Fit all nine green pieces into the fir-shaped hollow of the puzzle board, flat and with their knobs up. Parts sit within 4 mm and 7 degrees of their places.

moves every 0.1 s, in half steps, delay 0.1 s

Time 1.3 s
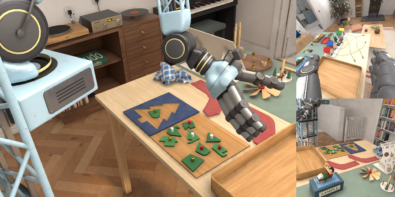C531 R566611414575550457441522423152t500408676i530590678m500590678r470590678e496465471

hold
Ri500503499r500503499
Ri500513494r500513494
Ri500520490r500520490
Ri500528483r500528483
Ri500522485r500522485
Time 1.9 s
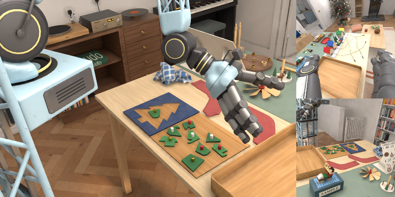C531 R566611414575550457441522423152t500408676i530605671m500590678r470605671e496465471

Ri500512491r500512491
Ri500506495r500506495
Ri500503497r500503497
hold
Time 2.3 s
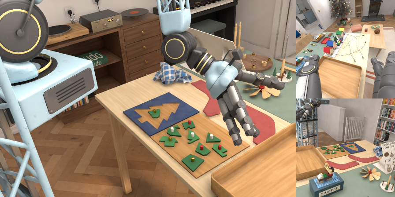C531 R566611414575550457441522423152t500407676i530622659m500590678r470622659e496465471

Rt500504500i500502498m500497500r500502498
R500500503503502500500t500507500m500493500
R498500509508506497500t500510500m500490500
R496502516515512492500t500510500m500490500
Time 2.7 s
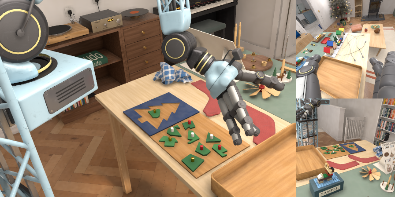C531 R566611415575551457440523424149t500413676i530622660m500585679r470622660e496465471

R493504526525520488500t500510499m500490499
R493508537533528484500t500508499m500490499
R492510541540534483500t500507499m500489499
R492514544544538481500t500506500m500489500
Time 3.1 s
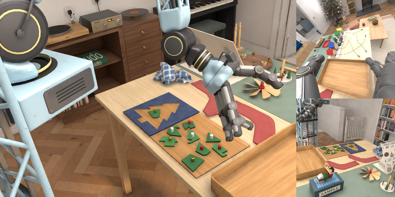C531 R564612421572552455432543440124t500424676i530622660m500571678r470622660e495464470

R492518544544538481500t500507500m500489500
R491522546543538483500t500507500m500489500
R492528547543540483500t500508500m500489500
R491532546543542483500t500509500m500489500
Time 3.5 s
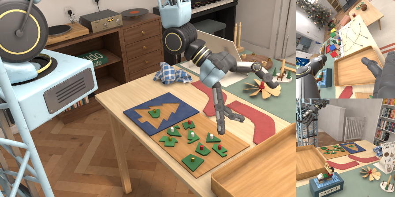C531 R562616430567558453428565478103t500431676i530622660m500558678r470622660e495463469

R492538544543542483500t500509500m500488500
R494542546542542484500t500509500m500488500
R494546546540544483500t500509500m500488500
R492550544539546484500t500509500m500488500
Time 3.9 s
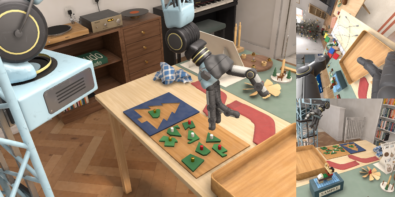C531 R561624439559564452437574521080t500440676i530622660m500544678r470622660e498465469

R491554546539546484500t500509500m500488500e530530497
R492558544540548485500t500509500m500488500
R492562544540550485500t500511500m500489500
R493564543538550486500t500512500m500496500
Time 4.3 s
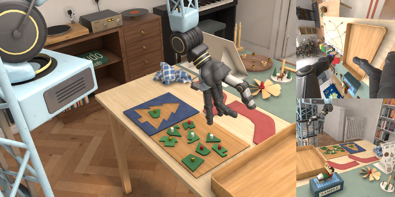C531 R559636448551571452460569560056t500450676i530622660m500530678r470622660e504472470

R494564546536552484500t500512500m500496500
R492564544536552487500t500512500m500497500
R492566544536554487500t500512500
R493566543535554486500t500512499e531546496
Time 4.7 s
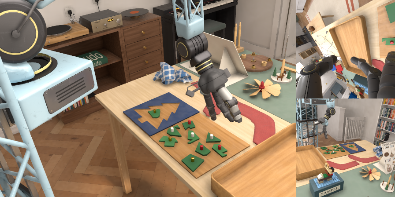C531 R557649458540579454494553585038t500464676i530622660m500525678r470622660e509481471

R492566544535556486500t500507498i500501499m500489497r500501499
R493564543533558487500t500501500i500503497m500500501r500503497
R493564543532558489500t500502501m500502501
R492566541531558487500t500505499i500503498m500496499r500503498e525550499
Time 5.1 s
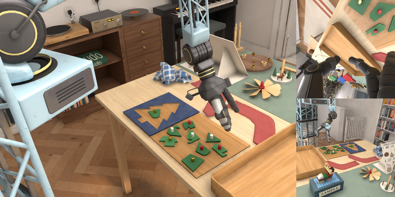C531 R555663467530586458535531588025t500471675i530621660m500520677r470621660e515491471

R491564543531560487500t500503500i500505496m500502500r500505496
R491562543529562489500i500503497r500503497
R493558543529562489500
R492556541526562489500i500501499r500501499
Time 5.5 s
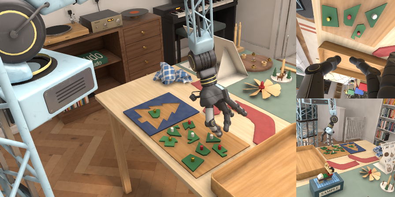C531 R553676476521591465572510568024t500474675i530624658m500522678r470624658e520501471

R492552541526562489500i500503497r500503497e513540501
R491548543525562490500
R492544541527564492500
R492538541525564493500
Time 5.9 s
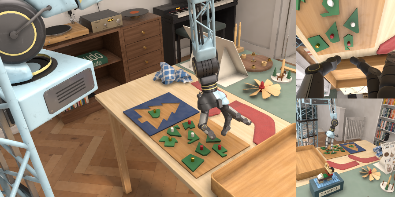C531 R551687485513596474595495530026t500474676i530623659m500523678r470622659e522510472

R490534540522564493500
R492528541522566493500
R491524543521566495500e503518503
R490520540521566495500e504518501
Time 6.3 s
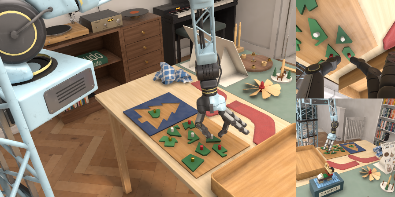C531 R550694494508598484598489481026t500474676i530622659m500523678r470622659e523515474

R490516537520560496500e501510501
R490510534517554499500e497506506
R494508527513542501500e497506506
R497504519508528500500e500506503
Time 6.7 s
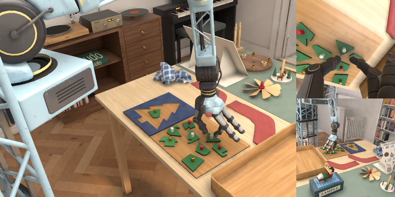C531 R547697501504600494581493442026t500474676i530622659m500523678r470622659e523518475

R498504509504516498500
hold
hold
hold
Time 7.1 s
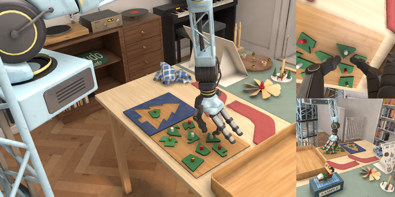C531 R547697503504600496575494434026t500474676i530622659m500523678r470622659e522519476

hold
R503500503501500501500
R506500505
R512502505501498501500
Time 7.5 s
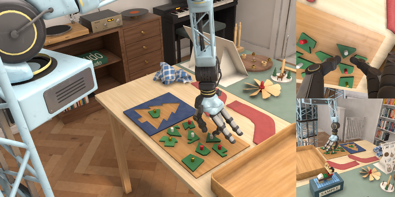C531 R547697504504600496575495434026t500474676i530622659m500523678r470622659e523519476

R513504507
R509508505
R503512506
R500520503
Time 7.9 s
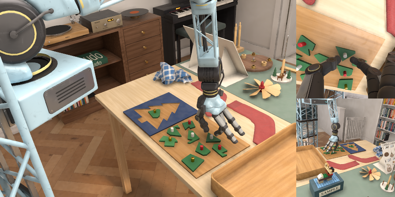C531 R549699505503600497575495435026t500474676i530622659m500523678r470622659e524521474

R500524500t500501500i500502498m500499500r500502498
R499522499t500504500m500496500
R500516500
Rt500504500i500503497m500496500r500503497
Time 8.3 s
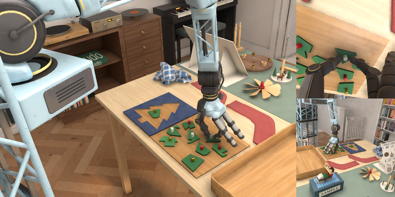C531 R549703505503600497575495435022t500476676i530622660m500521678r470621660e524525474

Rt500504500m500496500
Rt500504500m500496500
Rt500504500m500496500
Rt500504500m500496500
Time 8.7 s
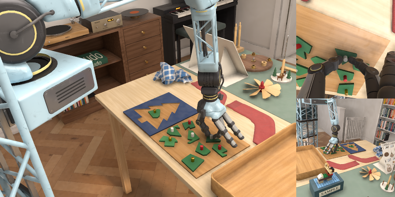C531 R550703505504600497575495435013t500480675i530621660m500517678r470621661e524526475

Rt500501500m500499500
Rt500507497i500502498m500488495r500503498
Rt500516493i500499501m500474487r500499500
R500498500t500525487i500495504m500462477r500495504
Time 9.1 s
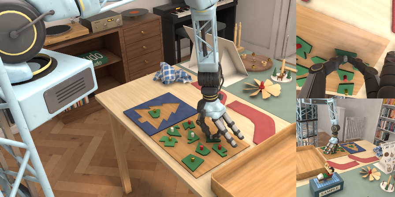C531 R550703505504600497575495435009t500482675i530620661m500514677r470622660e524526475

R500496500i500493505m500463479r500492506
R500490500t500525488i500492506r500492506
R500482500i500492506m500463479r500492506
R500470500i500492505r500492505
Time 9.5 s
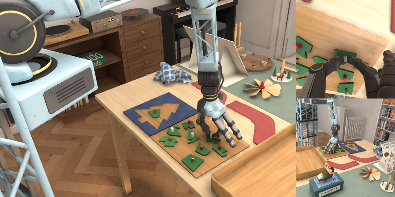C531 R549702505504600497575495435006t500484674i530613667m500514677r470613666e524525475

R499462501500498500500i500495503r500492505
R490466505499486501500r500492505e501468487
R482472511499472501500i500496502r500492505
R467484518500452500500
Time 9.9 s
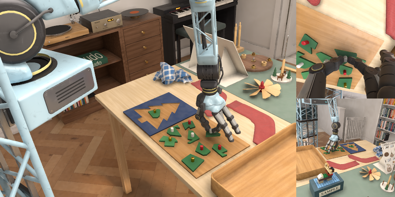C531 R548695506504600497580495440006t500484674i530606671m500514677r470604672e524519474

R456492527500434500500i500495503
R445498534500424500500i500495502
R445500534499420501500e487494518
R442502534500418503500e488498516
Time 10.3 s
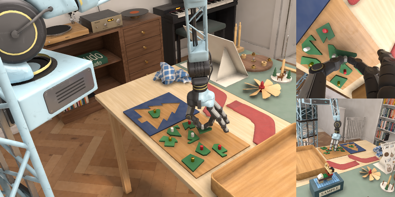C531 R539694511505600499598495482006t500484674i530600674m500514677r470599675e521516477

R445502534501418501500i500496502e488498516
R444500535500418500500e487498518
R442498534500418500500e489500515
R442500534501418501500e492502512
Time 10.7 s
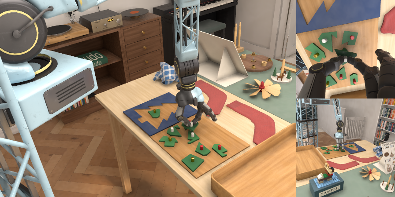C531 R528694519505600502591495540006t500484674i530596676m500514677r470599675e518515481

R443500532501418501500e496504507
R445500534500418500500e499508504
R445500534500420500500e501510501
R443500532500420500500e504512498
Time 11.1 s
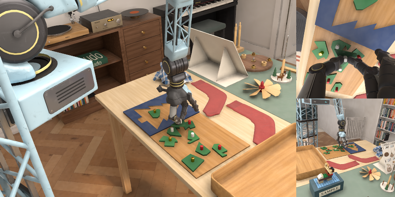C531 R516694525503600505553494585006t500484674i530595676m500514677r470599675e516515484

R443500532500418503500e506512497
R444500535500418503500e503520503
R444500535501418501500e504520501
R442500534500418500500e504522501
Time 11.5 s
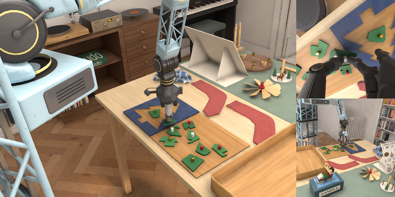C531 R504694533499600506498494600006t500484674i530595676m500514677r470599675e516518484

R443500532500418500500e502524504
R448504533501422501500e499524507
R452508529501430501500e499526507
R465516520500450500500
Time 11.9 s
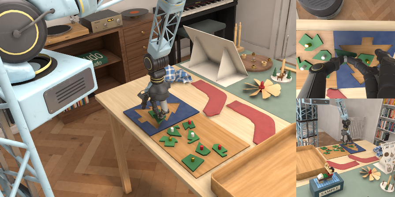C531 R493694539496600505444494583006t500484674i530595676m500514677r470599675e517523485

R481524512500470500500
R492526506500486500500
R496522502
R500512500
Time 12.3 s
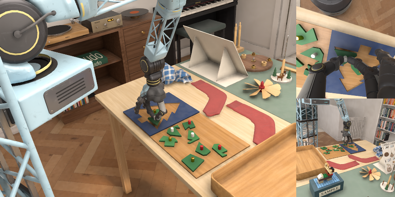C531 R489699542496600504429494570006t500484674i530595676m500514677r470599675e516529487

hold
hold
hold
R501502499501502501500
R501506499503506503500
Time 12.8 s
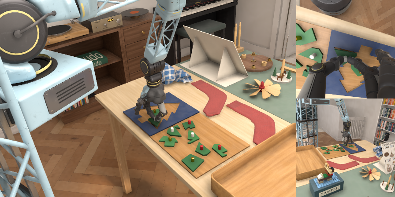C531 R489700541496600504429494570006t500484674i530595676m500514677r470599675e516530488

R501510499
R500512500501502501500
R498510496
R500506492
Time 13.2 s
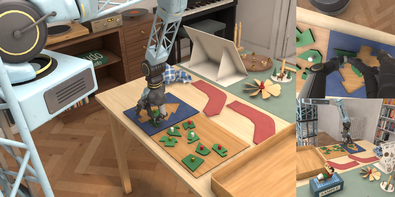C531 R489702541494600506431492572006t500484674i530595676m500514677r470599675e516531487

R501504493
R501504499
R500504500
hold
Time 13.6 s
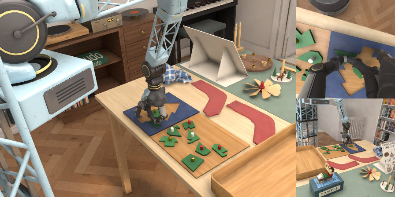C531 R489703540494600506431492572006t500484674i530595676m500514677r470599675e516532487

hold
hold
Rt500512495m500480491
Rt500499500m500499500
Rm500501500
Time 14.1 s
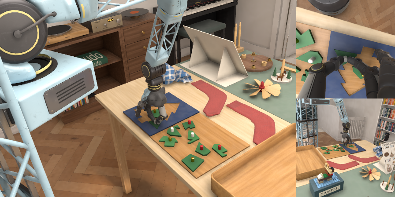C531 R489703540494600506431492572007t500483675i530595676m500514677r470599675e516532487

hold
Rt500500499m500500499
Rt500499500m500500499
R500494500t500497500m500502500
R500486500t500493500i500511494m500507500r500509494
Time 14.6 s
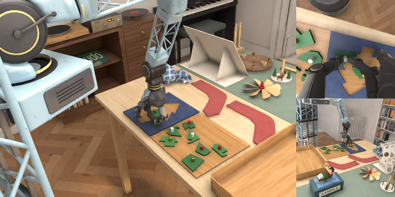C531 R489703540494600506431492572012t500481675i530595676m500516677r470599675e516532487

R500476500t500493501i500517491m500507501r500514491
R501468499t500495501i500523486r500519487e509474484
R507466493t500498501i500516489r500516489
R519470482i500510492r500512491
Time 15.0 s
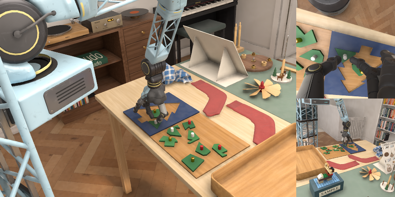C531 R489699540494600506431492572024t500475675i530611668m500523678r470612667e517528486

R534480469i500505496
R549492453499498499500i500503497r500503497
R558498442i500505496e532492453
R562500441499498499500i500505496
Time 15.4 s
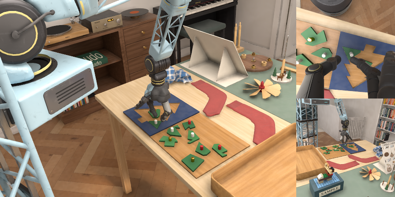C531 R495695534495600506430492571026t500474676i530619662m500523678r470624658e520524481

R554504447500498500500i500505496r500504497
R541510461500498500500i500505496
R522510479r500503497
R510510492
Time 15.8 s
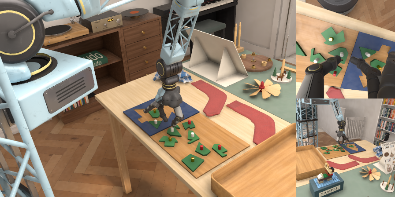C531 R506695524495600506429493570026t500474676i530623659m500523678r470624658e526523471

R501506499
R500504500
hold
hold
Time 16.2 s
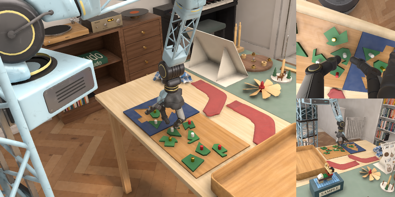C531 R508697523495600505429493570026t500474676i530625657m500523678r470625657e526524471

hold
R500506500
R500514500
R500522500
R500526500t500502500m500499500e498522509
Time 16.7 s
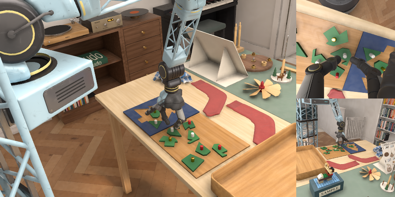C531 R508698523495600505429493570026t500474676i530625657m500523678r470625657e526525471

R500522500t500505500m500495500e498522509
R500514500e499514504
R500506500t500505500m500495500e500504500
Rt500505500m500495500e501504499
